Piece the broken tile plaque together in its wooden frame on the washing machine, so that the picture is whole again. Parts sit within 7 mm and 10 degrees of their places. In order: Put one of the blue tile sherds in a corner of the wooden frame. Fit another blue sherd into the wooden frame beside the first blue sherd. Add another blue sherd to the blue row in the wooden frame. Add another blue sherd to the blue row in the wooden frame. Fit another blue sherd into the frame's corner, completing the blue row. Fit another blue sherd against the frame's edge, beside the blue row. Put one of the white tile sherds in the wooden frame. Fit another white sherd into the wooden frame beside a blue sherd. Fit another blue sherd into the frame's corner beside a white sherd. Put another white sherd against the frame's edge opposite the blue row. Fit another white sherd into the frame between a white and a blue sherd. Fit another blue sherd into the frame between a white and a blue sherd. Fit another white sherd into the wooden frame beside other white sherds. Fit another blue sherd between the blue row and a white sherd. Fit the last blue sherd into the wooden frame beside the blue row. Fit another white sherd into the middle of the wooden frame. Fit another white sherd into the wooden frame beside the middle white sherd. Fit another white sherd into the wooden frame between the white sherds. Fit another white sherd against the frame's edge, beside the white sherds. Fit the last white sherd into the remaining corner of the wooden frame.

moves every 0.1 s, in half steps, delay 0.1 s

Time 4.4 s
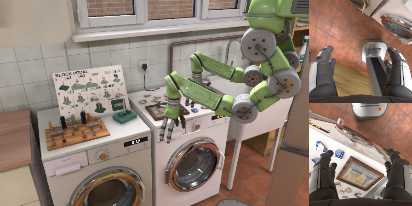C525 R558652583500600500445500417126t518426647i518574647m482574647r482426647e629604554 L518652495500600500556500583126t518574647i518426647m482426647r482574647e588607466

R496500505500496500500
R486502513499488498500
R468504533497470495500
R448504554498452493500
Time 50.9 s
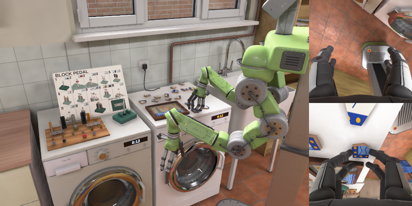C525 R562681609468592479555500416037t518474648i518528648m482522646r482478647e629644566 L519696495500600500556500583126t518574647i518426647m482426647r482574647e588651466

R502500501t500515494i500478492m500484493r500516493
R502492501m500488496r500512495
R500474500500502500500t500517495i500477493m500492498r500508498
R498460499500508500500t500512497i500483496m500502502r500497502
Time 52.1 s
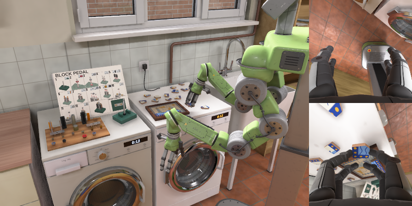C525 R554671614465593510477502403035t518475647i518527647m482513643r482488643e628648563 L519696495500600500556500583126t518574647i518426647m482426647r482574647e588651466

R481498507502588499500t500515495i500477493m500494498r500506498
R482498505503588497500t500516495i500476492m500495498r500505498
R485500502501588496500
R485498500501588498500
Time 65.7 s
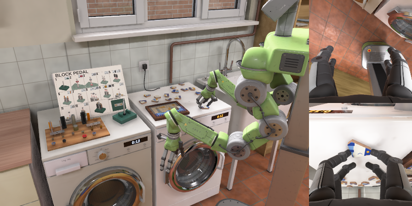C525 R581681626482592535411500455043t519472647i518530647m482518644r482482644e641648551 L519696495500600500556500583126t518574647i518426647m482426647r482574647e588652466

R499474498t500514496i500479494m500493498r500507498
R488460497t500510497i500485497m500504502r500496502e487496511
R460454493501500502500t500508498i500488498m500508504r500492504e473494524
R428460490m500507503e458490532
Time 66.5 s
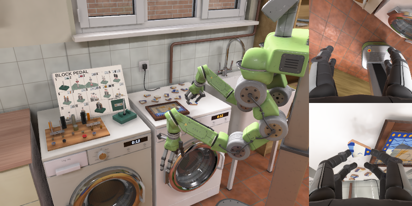C525 R556671623480591536411498455043t519472647i518530647m482517644r482484645e629645559 L519696495500600500556500583126t518574647i518426647m482426647r482574647e588653467

R351498477500500508500t500512497i500481495m500495498r500505498
R351496477500500508500t500514496i500480495m500494498r500506498
R351498477500500508500t500515496i500478494m500494498r500507498
R355500478500500508500t500517495i500476493m500494498r500506498
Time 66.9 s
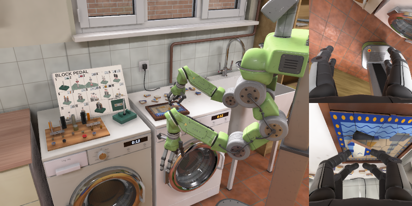C525 R525671618478591535410495456042t519472647i518530647m482511642r482489642e608640565 L519696495500600500556500583126t518574647i518426647m482426647r482574647e588653466

R366504481502500509500
R386506485
R425506487t500516495
R462504494
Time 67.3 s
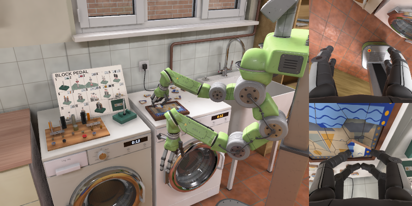C525 R499672614475590536410493456042t519472647i518530647m482507641r482493641e588632567 L519696495500600500556500583126t518574647i518426647m482426647r482574647e588653466

R488504499499500504500
Rt500512497i500482496m500505502r500495502
Rt500508498i500488497m500510503r500490503
Ri500487497
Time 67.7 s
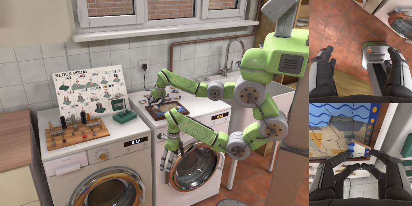C525 R496673613474590536410492457042t519472647i518530647m482509642r482491642e584630567 L519696495500600500556500583126t518574647i518426647m482426647r482574647e588653466

Rm500506502
Rr500498501
hold
R502500501498498501500
R501504502496498501500
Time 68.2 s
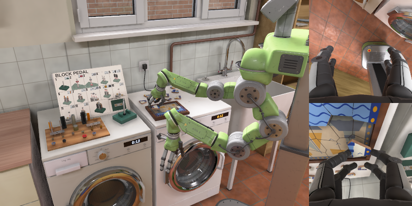C525 R496673613474590536410491456042t519471647i518530647m482517645r482483645e585630567 L519696495500600500556500583126t518574647i518426647m482426647r482574647e588653466

R501510502494498498500
R502512501
R502514501
R502514499
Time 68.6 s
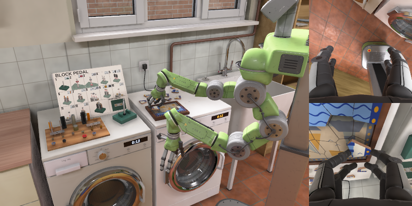C525 R496675614474591533411491455042t519471647i518530647m482517645r482483645e584630568 L519696495500600500556500583126t518574647i518426647m482426647r482574647e588653466

R502508499
R501502498
hold
Rt500506499i500490498
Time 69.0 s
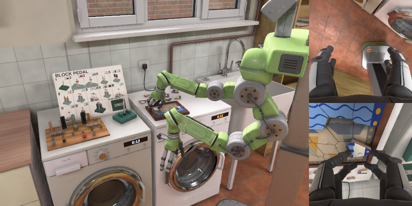C525 R496677614474591533411491456042t519471647i518530647m482517645r482483645e584631568 L519696495500600500556500583126t518574647i518426647m482426647r482574647e588653466

R502500501502500501500t500502500i500497500
Rt500499500i500501500r500499500
Rt500499500m500502500r500498500
Rt500499500i500502500m500503500r500497500
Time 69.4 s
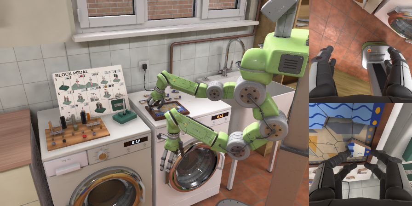C525 R495677614474591533411491455044t519470647i518531647m482517645r482483645e584631568 L519696495500600500556500583126t518574647i518426647m482426647r482574647e588653466

R502496499t500498500i500503500m500504500r500497500
R502492499t500495500i500506500m500508501r500492501
R506480502500502500500t500492499i500508499m500515501r500485501
R513470506500506500500t500500499i500500499m500509501r500490501
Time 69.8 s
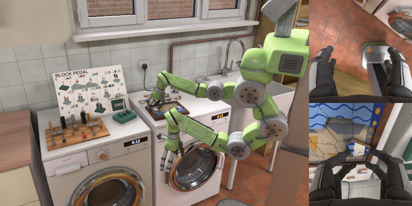C525 R495676614474591533411491455050t519467647i518534647m482521645r482479645e584631568 L519696495500600500556500583126t518574647i518426647m482426647r482574647e588653466

R538464521500522500500t500502500i500498500m500507501r500493501
R566466539501538498500i500495500r500497501
R594474559501556498500i500497500e523496515
R615482572499570496500e526496520
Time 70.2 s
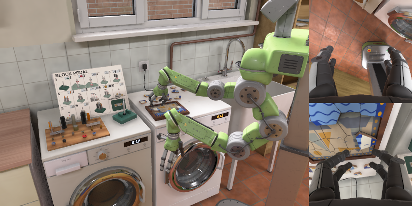C525 R502670618479591537406491468052t519466647i518535647m482532646r482468646e586630569 L519696495500600500556500583126t518574647i518426647m482426647r482574647e588653466

R629488580499580496500e527492528 Le498498499
R631490580497582495500
R631490580497582495500
R632492578497582495500
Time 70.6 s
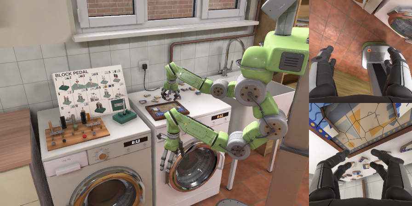C525 R527667633501591541402493519050t519467647i518533646m482532646r482468647e593629574 L519696495500600500556500583126t518574647i518426647m482426647r482574647e588652466

R630490578497582495500m500501500
R630490578497582495500
R630490576497582497500
R627490573495578496500
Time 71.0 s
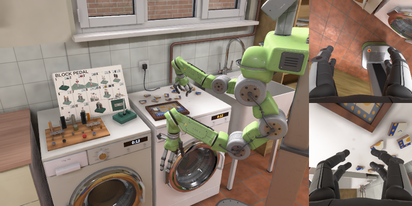C525 R553666649525592531428496569050t519467647i518533646m482533646r482467647e597626584 L519696495500600500556500583126t518574647i518426647m482426647r482574647e588652466

R614490567496570499500
R597490556496560499500
R565494535498542499500
R534494518500522500500
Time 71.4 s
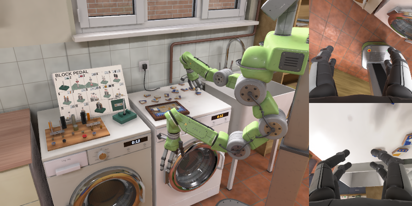C525 R576664663536592512470499595050t519467647i518533646m482533646r482467647e603620597 L519696495500600500556500583126t518574647i518426647m482426647r482574647e588652466

R513496504501508498500
hold
hold
hold
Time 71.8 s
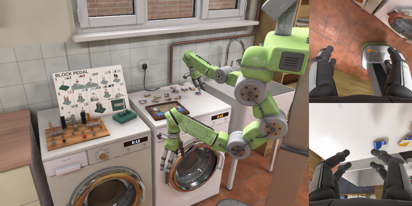C525 R581664666538592508481500598050t519467647i518533646m482533646r482467647e604618601 L519696495500600500556500583126t518574647i518426647m482426647r482574647e588652466

R501500498e500494500 Le498502501
Re500492500 Le498504501
hold
hold
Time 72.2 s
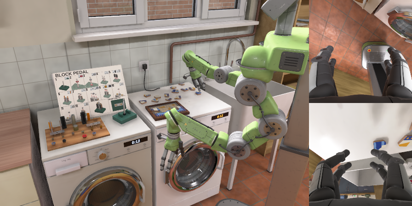C525 R581664666538592508480500598050t519467647i518533646m482533646r482467647e604617600 L519696495500600500556500583126t518574647i518426647m482426647r482574647e588652466

B500498503
B499492513
B498482528
B497471544
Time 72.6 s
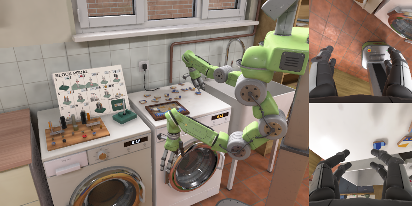C525 R578664666538592509478500598050t519467647i518533646m482533646r482467647e602617602 L520696494500600500554500584126t518574647i518426647m482426647r482574647e591653467

B496463556
B496456566
B496452573
B497449577
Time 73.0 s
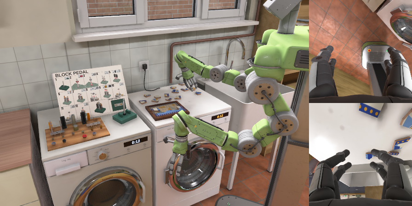C525 R564664667536592514465500594050t519467647i518533646m482533646r482467647e597617606 L530696488500600500542500591126t518574647i518426647m482426647r482574647e602653471

B497450577
B497452574
B496456568
B496462559
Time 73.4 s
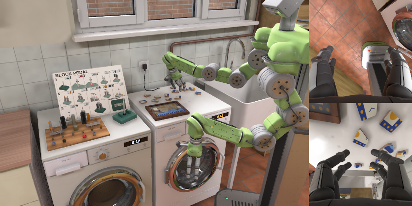C525 R540664665533592521445500584050t519467647i518533646m482533646r482467647e585617612 L545696483500600500521500598126t518574647i518426647m482426647r482574647e620653482

B497470547
B498479533
B499489517
hold
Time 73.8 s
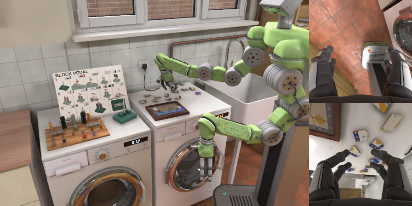C525 R525664661529592526434500575050t519467647i518533646m482533646r482467647e577617615 L556696482500600500507500600126t518574647i518426647m482426647r482574647e630653491

hold
hold
hold
hold
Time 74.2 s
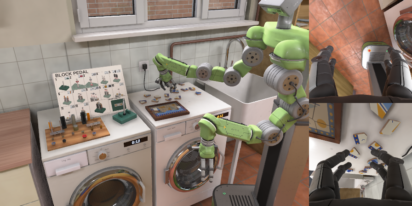C525 R524664659529592526433500575050t519467647i518533646m482533646r482467647e577617615 L557696481500600500506500600126t518574647i518426647m482426647r482574647e631653491

hold
hold
hold
hold
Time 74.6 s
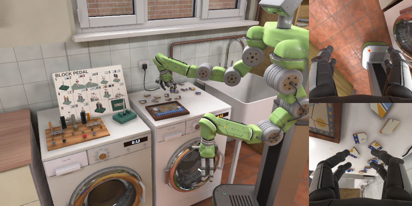C525 R524664660529592526434500575050t519467647i518533646m482533646r482467647e577617615 L557696481500600500506500600126t518574647i518426647m482426647r482574647e631653491

R502500499
R502504499
R504510499
R504518499
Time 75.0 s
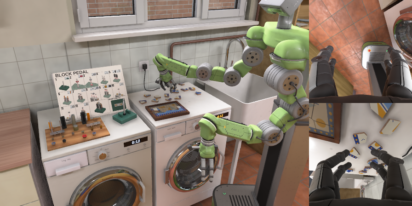C525 R524665660529592526433500575050t519467647i518533646m482533646r482467647e577618615 L557696481500600500506500600126t518574647i518426647m482426647r482574647e631653491

R502530499
R502538499
R502538499
R502532499
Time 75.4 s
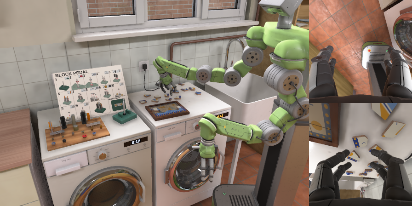C525 R524671660529592526434500575050t519467647i518533646m482533646r482468647e578623615 L557696481500600500506500600126t518574647i518426647m482426647r482574647e631653491

R502516499
R502504499
hold
hold
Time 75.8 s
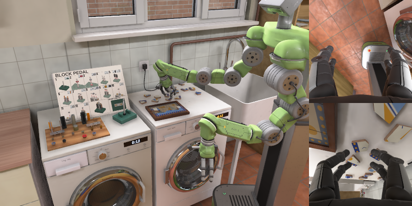C525 R525675660529592526434500575050t519467647i518533646m482533646r482467647e578625615 L557696481500600500506500600126t518574647i518426647m482426647r482574647e631653491

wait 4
R504502501
R504506501500502500500
R503514503
R503518503
R504522501
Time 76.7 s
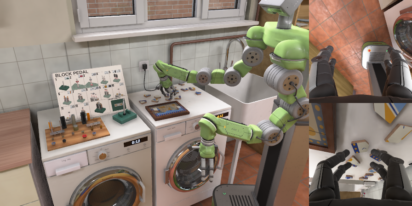C525 R525677660529592526434500575050t519467647i518533646m482533646r482467647e578626615 L557696481500600500506500600126t518574647i518426647m482426647r482574647e631653491

R504520499t500503499i500497500m500498500r500503500
R504514499t500509499i500492500m500492500r500508500
R502508499499500502500t500512500i500488500m500489500r500512500
Rt500511500i500488500m500489500r500512500
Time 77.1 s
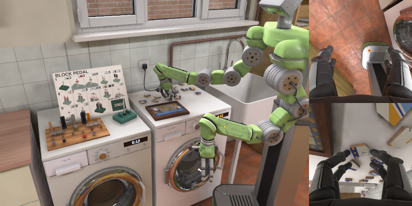C525 R525681661529592526434500575044t519470646i518531647m482531646r482470647e578628615 L557696481500600500506500600126t518574647i518426647m482426647r482574647e631653491

R502502499500500500500t499500500i500499500r500504500
Rt500505498i500491497m500496498r500505498
R502502499t500510496i500483494m500490496r500510495
R502498499t500515495i500478493m500486494r500515493
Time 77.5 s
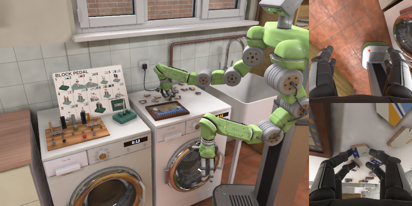C525 R525681661529592526434499575037t518474647i518527647m482520645r482481646e578628615 L557696481500600500506500600126t518574647i518426647m482426647r482574647e631653491

R503490497r500512495
R504474495501496498500t500516495i500477493m500492497r500508497
R505460489501490498500t500514496i500481495m500499501r500501501
R514454466499470498500t500509497i500487497m500506503r500494503
